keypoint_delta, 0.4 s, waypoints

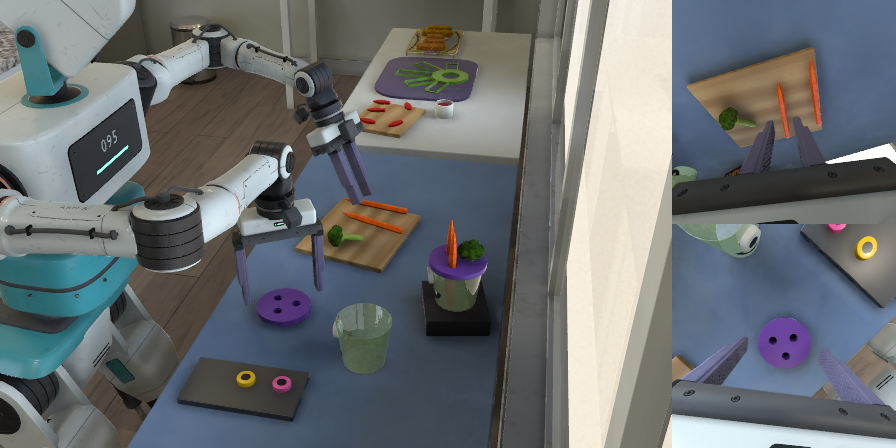R -119 790 1069, 1 100 0, -96 1 -27, 120. L 30 762 1362, 35 91 -24, 56 0 83, 32. Base. Camera 841, -2 52 85, 100 3 0

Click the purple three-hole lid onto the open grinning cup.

R500500500500500500500500500 L500512500500501500500501500 B500500500
